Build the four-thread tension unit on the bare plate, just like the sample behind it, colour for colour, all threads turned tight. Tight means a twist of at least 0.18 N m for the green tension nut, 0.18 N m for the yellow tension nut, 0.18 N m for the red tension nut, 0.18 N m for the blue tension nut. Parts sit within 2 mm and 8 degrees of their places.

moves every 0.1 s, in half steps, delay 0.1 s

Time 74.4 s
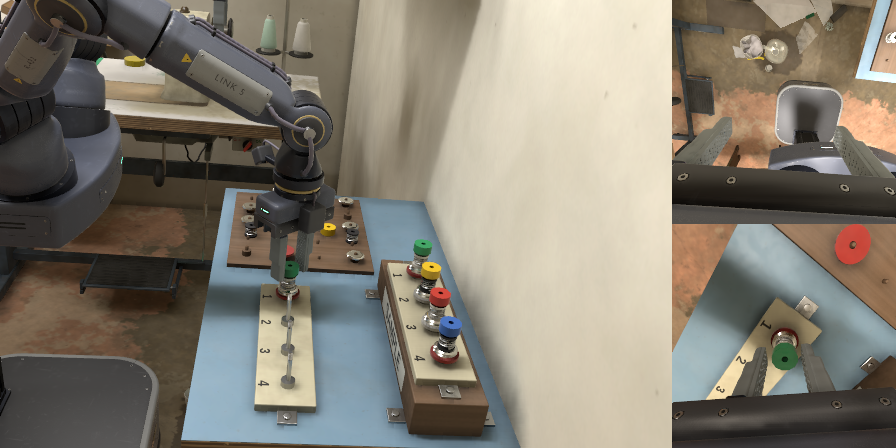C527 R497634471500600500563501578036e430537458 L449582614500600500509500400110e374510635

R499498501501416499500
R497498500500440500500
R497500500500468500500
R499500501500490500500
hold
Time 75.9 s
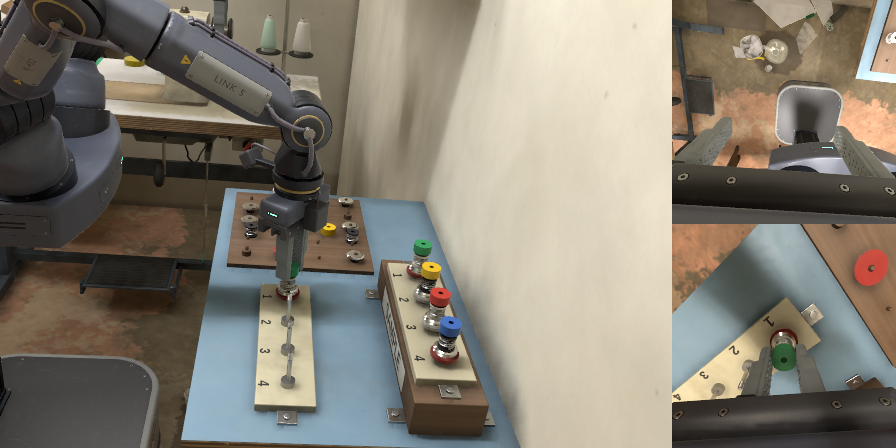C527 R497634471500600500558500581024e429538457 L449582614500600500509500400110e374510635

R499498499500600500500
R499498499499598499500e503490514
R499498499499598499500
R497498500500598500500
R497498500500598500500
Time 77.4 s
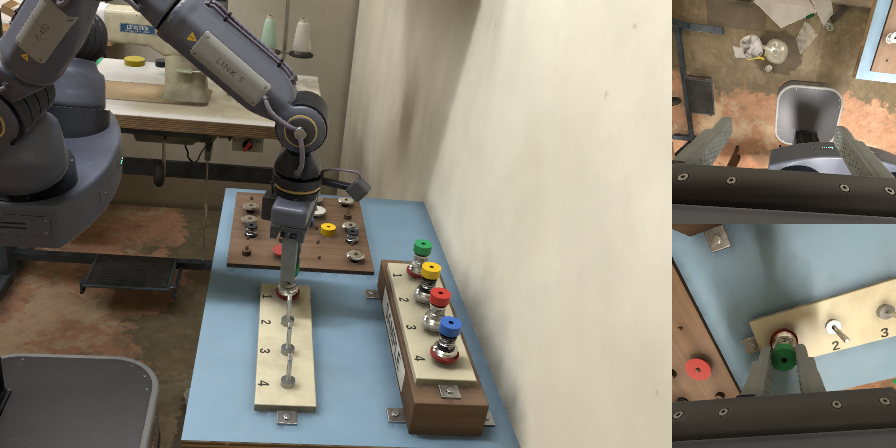C527 R497634471500600500486500401024e433529473 L449582614500600500509500400110e374510635

R497498500500570500500e503498511
R497498500500554500500
R497498500500540500500
R497498500500528500500
hold
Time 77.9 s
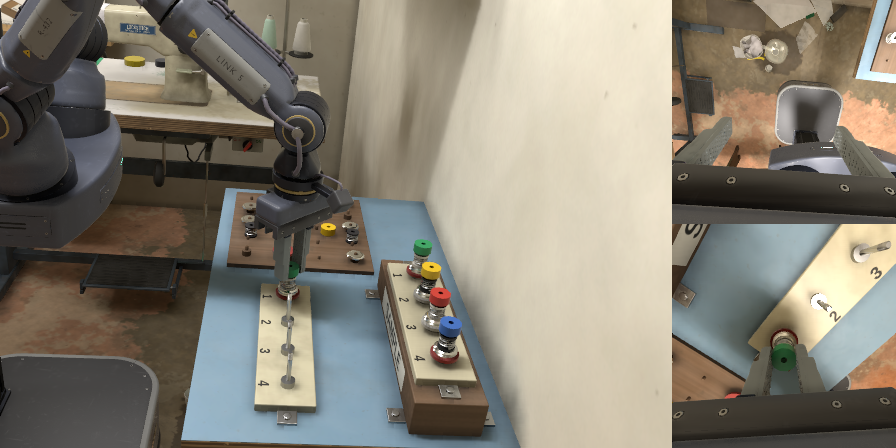C527 R497634471500600500433500426024e434528476 L449582614500600500509500400110e374510635

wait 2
R497498500500502500500
R497498500500506500500
R497498500500520500500
R497498500500536500500
R497498500500546500500
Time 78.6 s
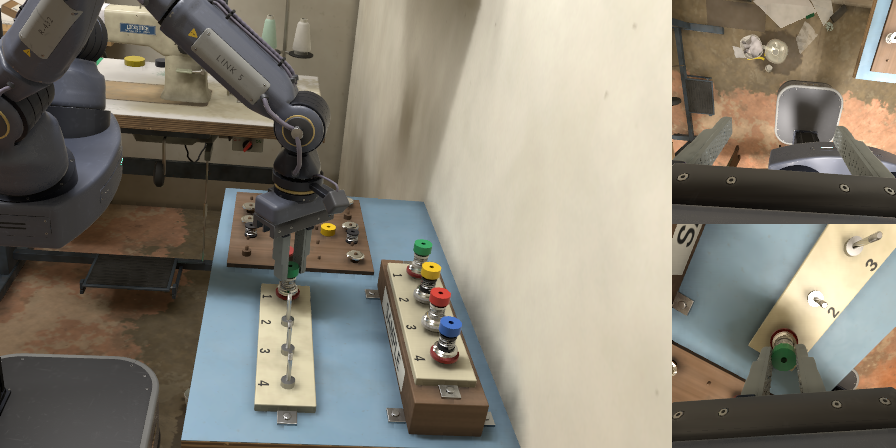C527 R497634471500600500427500431024e434528477 L449582614500600500509500400110e374510635

R497498500500544500500
R497498500500528500500
hold
hold
R497498500500504500522
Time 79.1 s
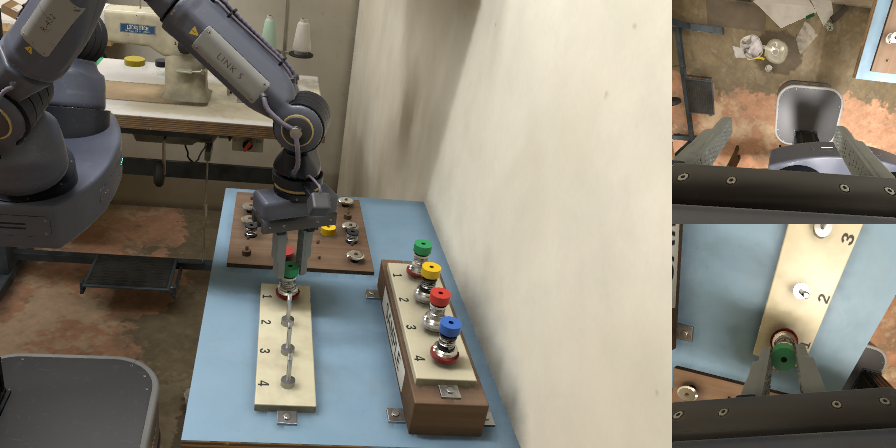C527 R497634471500600500410500456024e435528479 L449582614500600500509500400110e374510635

hold
hold
hold
hold
hold
R499496501
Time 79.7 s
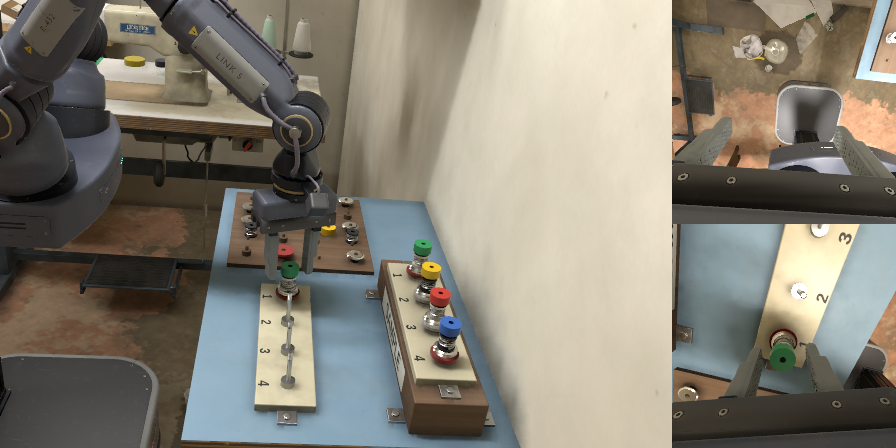C527 R497634471500600500410500457046e435528479 L449582614500600500509500400110e374510635

R499484504
R498472511500498500500
R495466531500490500500
R493470554500478500500
R492480570500470500500
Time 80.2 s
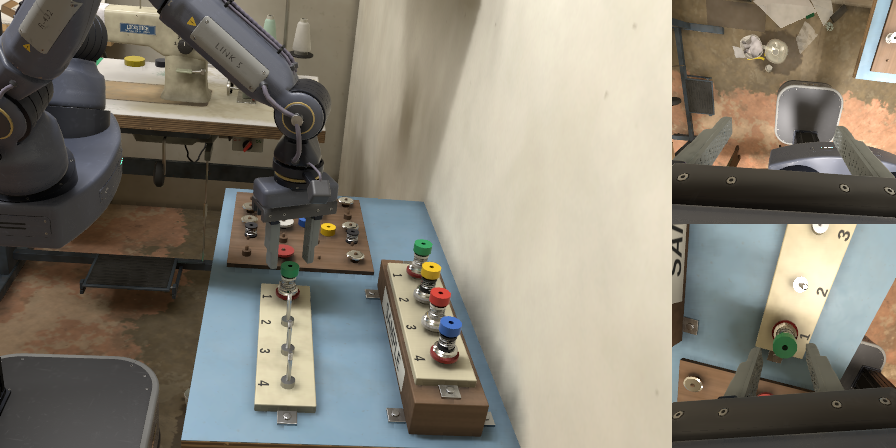C527 R497629474500600500411500455046e433525480 L449582614500600500509500400110e374510635

R491490579500464500500
R490496584500462500500
R490498584500462500500
R490498584500460500500
R491498585500460500500
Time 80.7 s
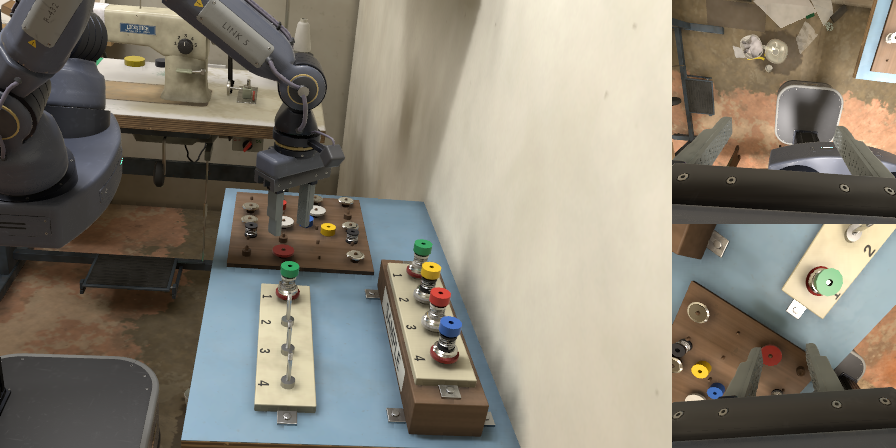C527 R495627494500600500430500429046e431522486 L449582614500600500509500400110e374510635

R493500581500462500500
R491502579500462500500
R490506575500462500500
R489510572500462500500
R491520565500462500500
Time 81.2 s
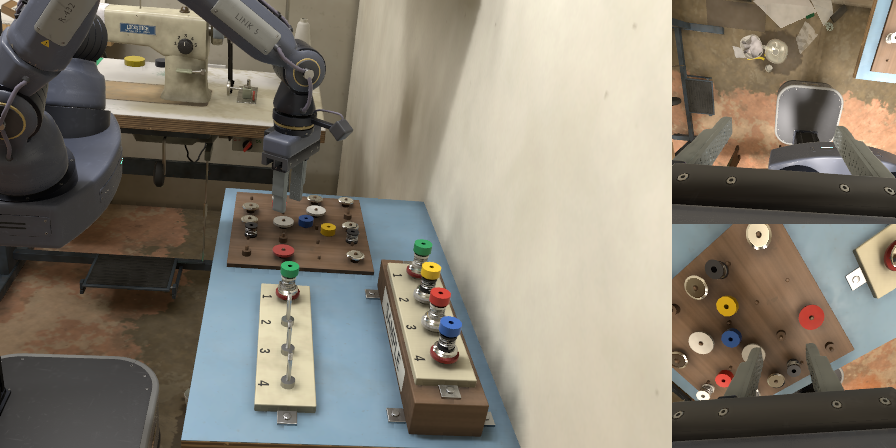C527 R493627514500600499457500410046e434522493 L449582614500600500509500400110e374510635

R493528554500462500500e527520512
R495536537501462501500e528524505
R498540520503462500500
R499534507501468499500
R497524500500474500500
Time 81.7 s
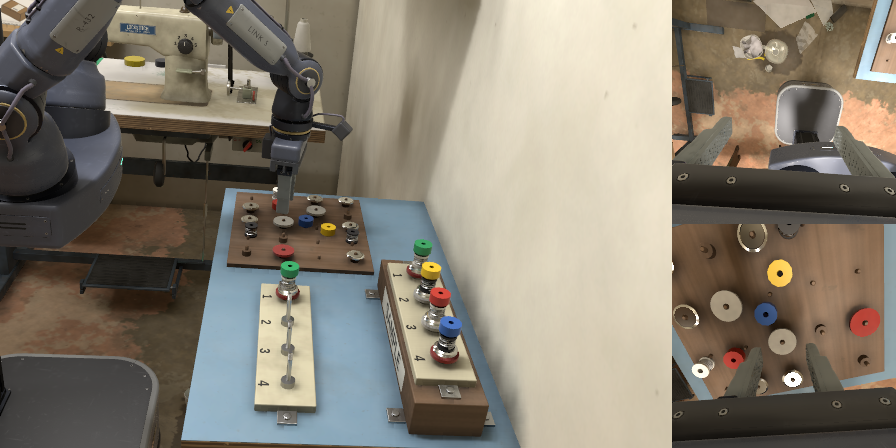C527 R492635528500600500491499400046e440527496 L449582615500600500509500400110e374510635

R499510499500486500500
hold
hold
R497498500500500500500
R497500500
R497510500
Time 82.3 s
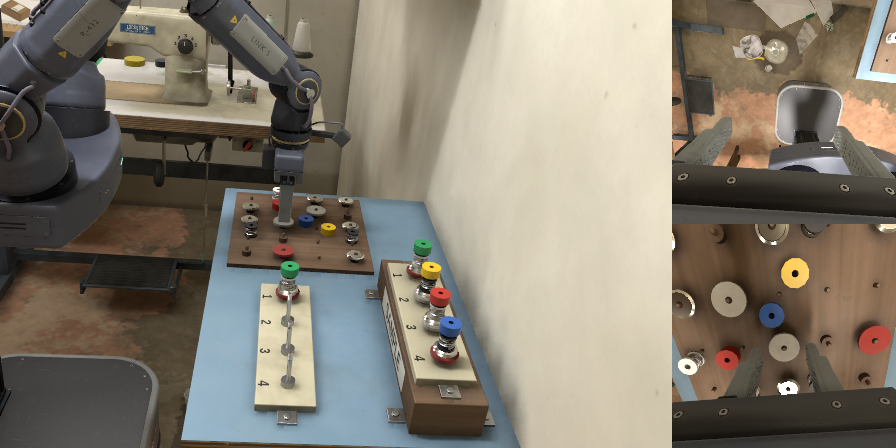C527 R492639529500600500507500400046e442529496 L449582614500600500509500400110e374510635

R499522499
R497524497
R497520497
R499510499
hold
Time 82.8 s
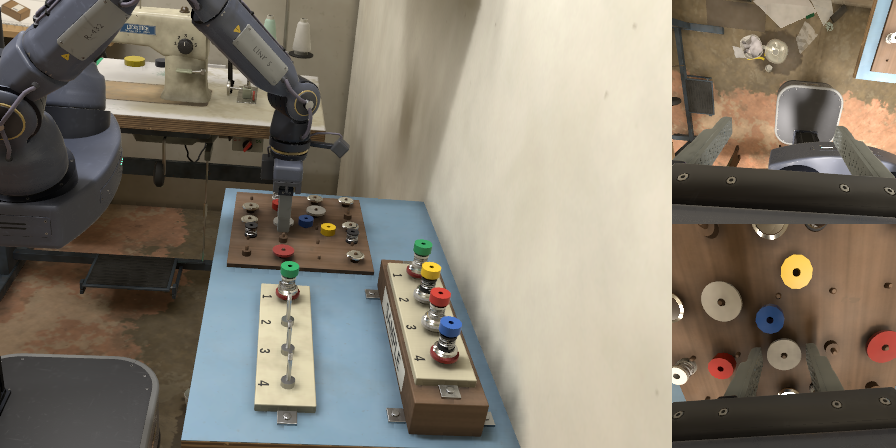C527 R491644529500600500507500400046e444531497 L449582614500600500509500400110e374510635

hold
hold
R497498500500500500484
hold
hold
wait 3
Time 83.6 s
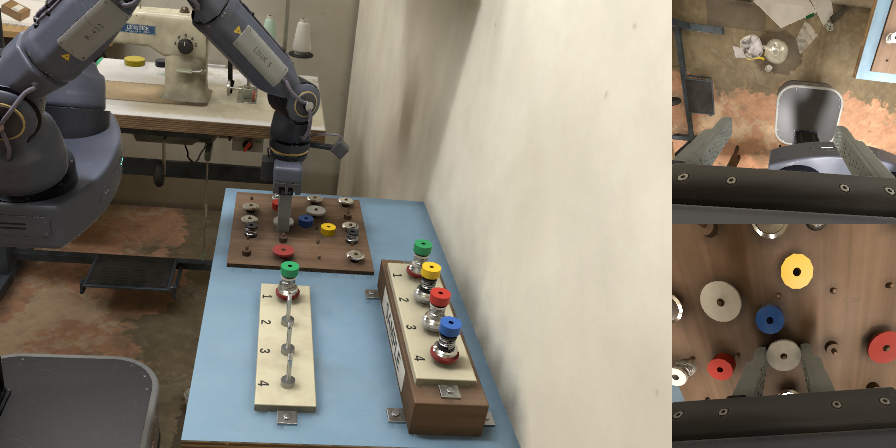C527 R491644529500600500507500400035e445531497 L449582614500600500509500400110e374510635

R499488499
R499470499500500500493
R498446496
R500428489
R502430469500500500504
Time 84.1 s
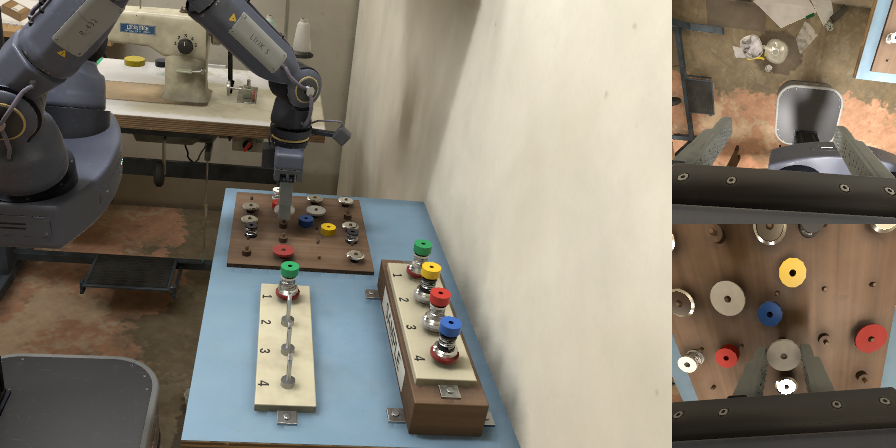C527 R491636528500600500507500400034e442528495 L449582614500600500509500400110e374510635

R504444440
R506464415
R507484402
R508494395
R508498395
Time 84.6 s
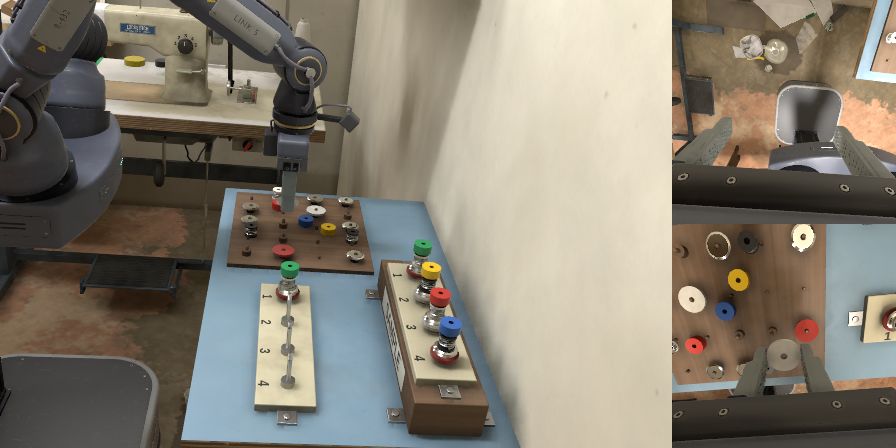C527 R493626508500600500507500400035e433524486 L449582614500600500509500400110e374510635

R508498392
R507500394
R507500397
R508498395
R508498395
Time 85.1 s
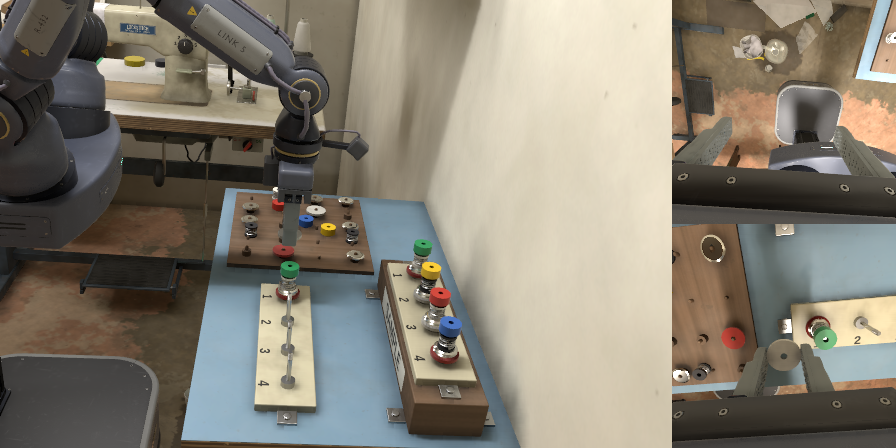C527 R496626480499600500507500400035e430525476 L449582614500600500509500400110e374510635

R507500399
R506506412
R505512425
R504518446
R501524473
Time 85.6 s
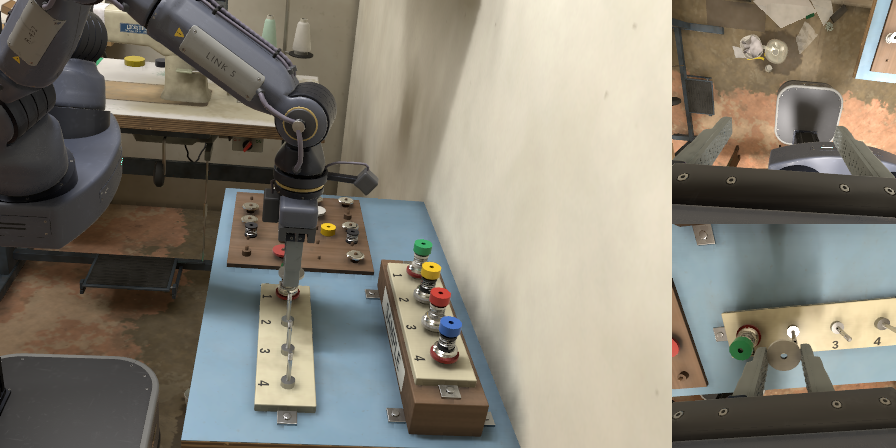C527 R498628456499600500507500400035e430530468 L449582614500600500509500400110e374510635

R498520493
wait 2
R499498501
hold
R499500501
R497502503
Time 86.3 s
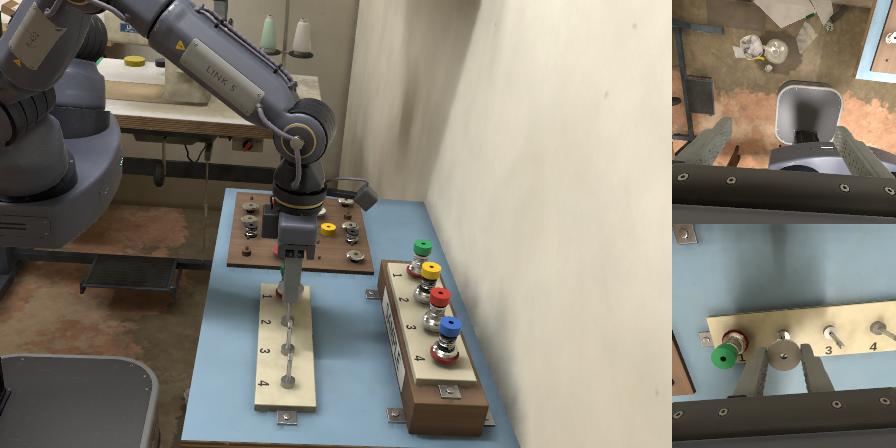C527 R498631454500600500507500400035e432532467 L449582614500600500509500400110e374510635

R497506503
R499510501
R497510500
R497510500
R499508501
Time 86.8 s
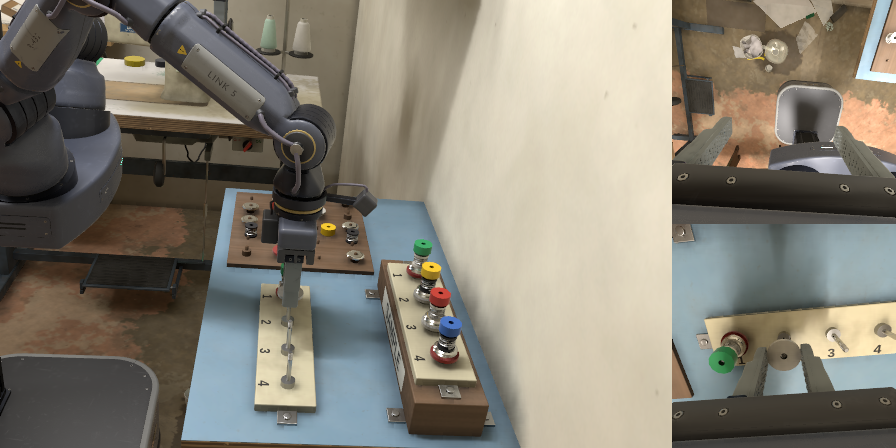C527 R498633455499600500507500400035e433533467 L449582614500600500509500400110e374510635

R499510501e501508490
R497510500e501508490
R497510500e504506496
R499510501
R499510501
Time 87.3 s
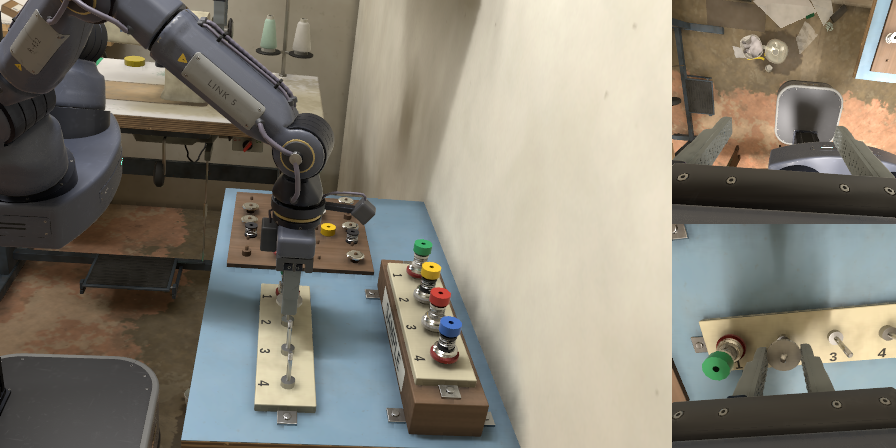C527 R498636455500600500507500400035e434534465 L449582614500600500509500400110e374510635

R497510500
R497508500
R499508501
R499510501
R499510501
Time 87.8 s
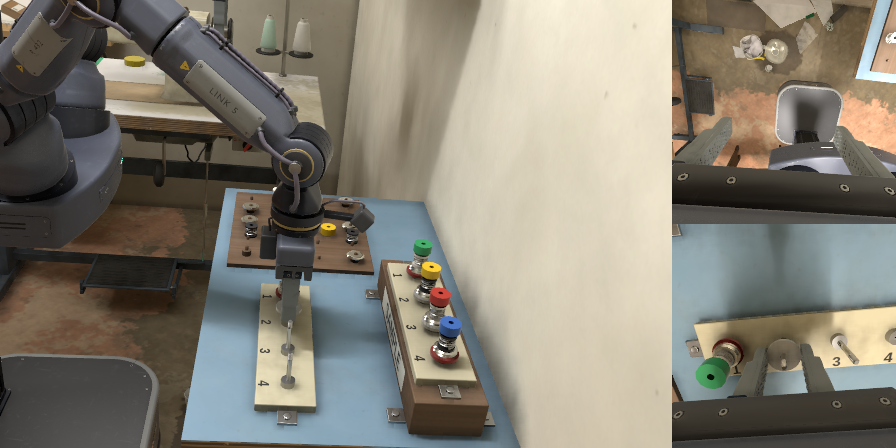C527 R498639455500600500507500400035e435536465 L449582614500600500509500400110e374510635

R497510500
R497510500
R499510501
R499508501
R500504500
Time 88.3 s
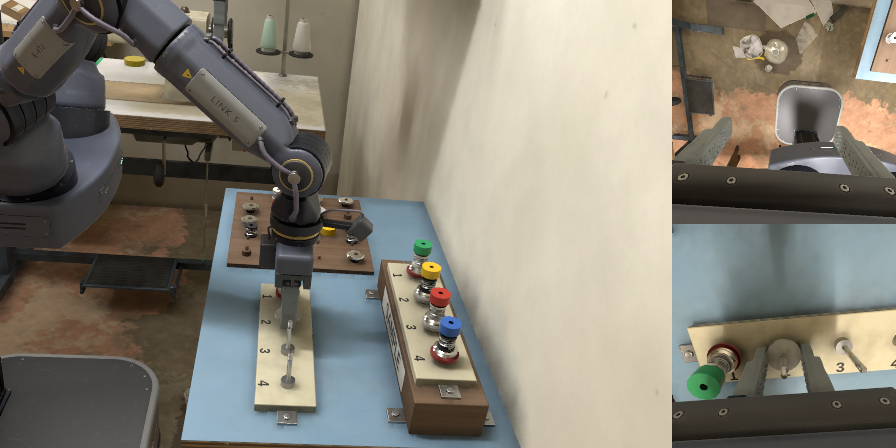C527 R498643455500600500507500400035e436537465 L449582614500600500509500400110e374510635

hold
hold
R497498500
R497498500501500499510
R497498500501500499505
hold
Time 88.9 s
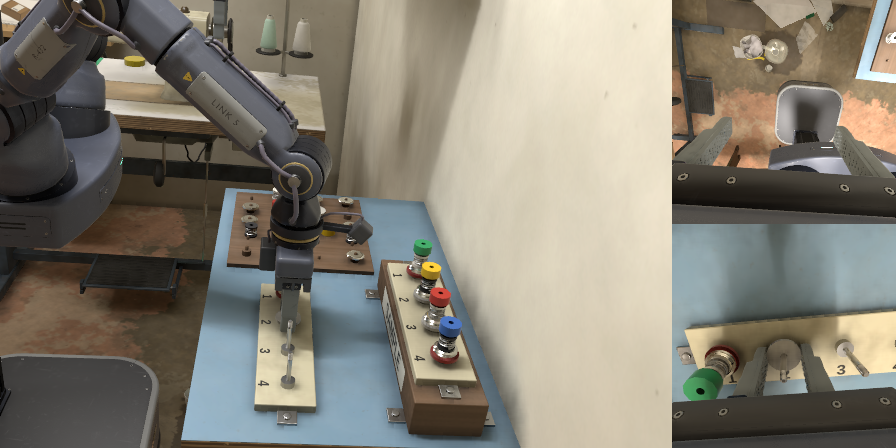C527 R498643454500600500507500400035e436538464 L449582614500600500509500400110e374510635

R499498501
hold
hold
R499496501
R499480501
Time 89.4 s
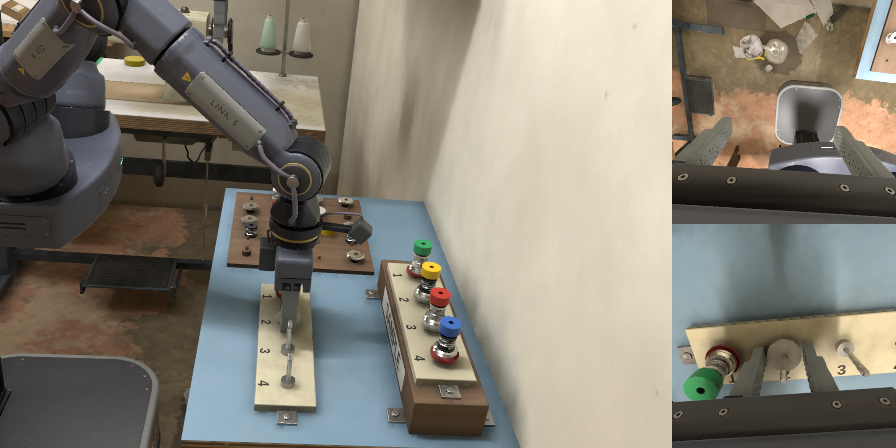C527 R498643455500600500507500400040e436537464 L449582614500600500509500400110e374510635

R499458501
R500436506
R506428517
R520440543
R532462568
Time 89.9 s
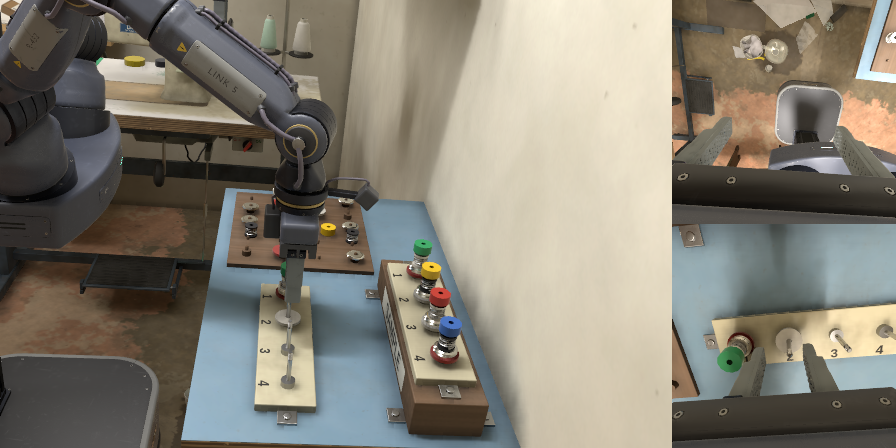C527 R499630457500600500506500400040e432532466 L449582614500600500509500400110e374510635

R542480586
R542494589
R544498591
R542500589
R542502589
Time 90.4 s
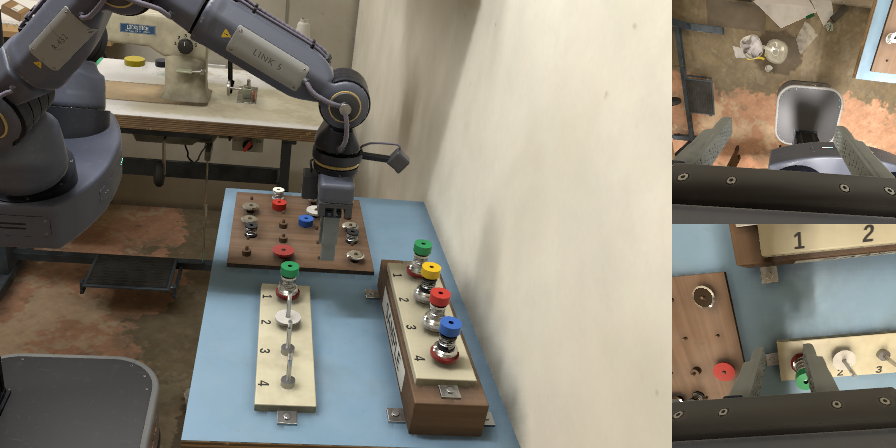C527 R511627480500600500507500400040e439533476 L449582614500600500509500400110e374510635

R541504588
R538512580
R532522571
R524536556
R517544535
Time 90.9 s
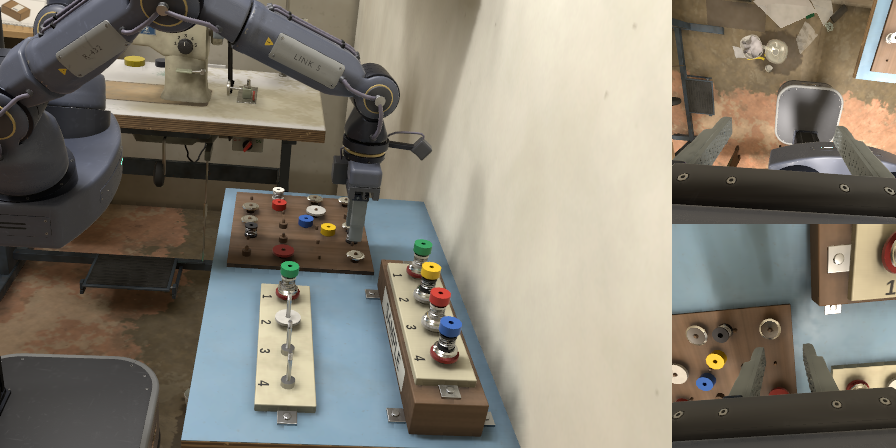C527 R521631502500600500507500400040e450540487 L449582614500600500509500400110e374510635

R508540515
R502532504
R499516499
hold
R497498500
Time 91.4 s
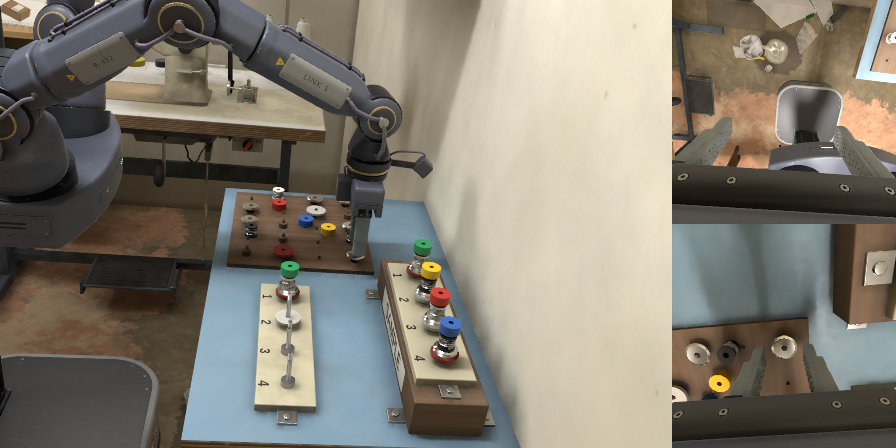C527 R523639505500600500507500400040e454545490 L449582614500600500509500400110e374510635

hold
R497500500
R499510499
R499520499
R499522499
R497518500
hold
